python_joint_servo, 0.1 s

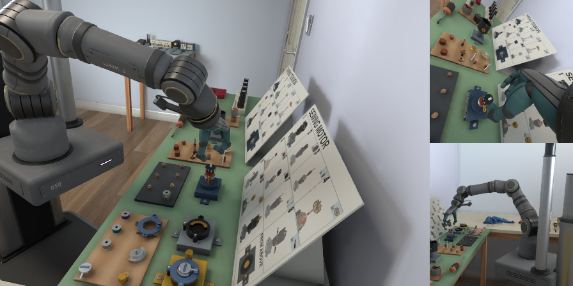R joints 31 41 52 77 5 61 -73, 536 123 97, 0 0 -100, 19 98 0, 27, tips 14 13 98, 14 69 101, 5 37 75. Torso joints 327. Base. Camera 813 -361 411, -44 78 -45, 84 53 9
arm.servo_j([0.549, 0.711, 0.902, 1.344, 0.080, 1.070, -1.265])
arm.gripper.move(0.027)
arm.move_thumb(0.014, 0.013, 0.098)
arm.move_index(0.014, 0.069, 0.101)
arm.move_middle(0.005, 0.037, 0.075)
torso.move(0.327)
base.move(0.000, 0.000, 0.000)

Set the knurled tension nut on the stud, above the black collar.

arm.gripper.move(0.080)
arm.move_thumb(0.013, -0.011, 0.103)
arm.move_index(0.018, 0.086, 0.105)
arm.move_middle(0.006, 0.085, 0.106)
